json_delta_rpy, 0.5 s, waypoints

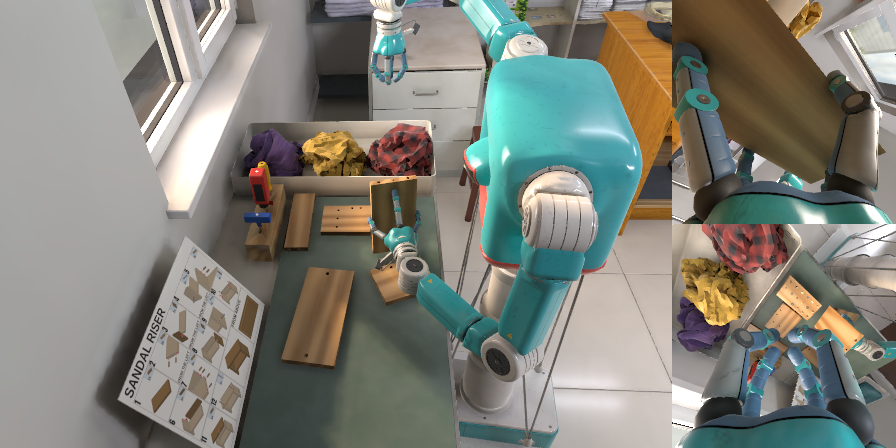R 366 -301 441, -1 0 -100, 0 100 0, 18, tips 0 -16 123, 15 0 123, 0 16 123, -16 0 123. L 328 -66 155, 31 -95 -1, 95 31 0, 113, tips 0 63 124, 93 0 111, 0 -63 125, -93 0 111. Base. Camera 235 957 1090, 18 -71 -68, -98 -18 -7

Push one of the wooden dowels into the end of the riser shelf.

{"right": {"position": {"x": -0.1, "y": 0.0, "z": 0.1}, "thumb": {"thumb_x": 0.0, "thumb_y": -0.2, "thumb_z": -0.5}, "index": {"index_x": 0.3, "index_y": 0.0, "index_z": 0.1}, "middle": {"middle_x": 0.0, "middle_y": 0.3, "middle_z": -0.1}, "ring": {"ring_x": -0.3, "ring_y": 0.0, "ring_z": 0.1}}, "left": {"position": {"x": 1.4, "y": 1.5, "z": -14.8}, "rotation": {"roll": 0.0, "pitch": -0.1, "yaw": -0.1}, "grip": 0.78, "thumb": {"thumb_x": 0.0, "thumb_y": -42.2, "thumb_z": -3.4}, "index": {"index_x": -5.0, "index_y": 0.0, "index_z": 3.9}, "middle": {"middle_x": 0.0, "middle_y": 61.1, "middle_z": -11.3}, "ring": {"ring_x": 4.2, "ring_y": 0.0, "ring_z": 3.1}}}
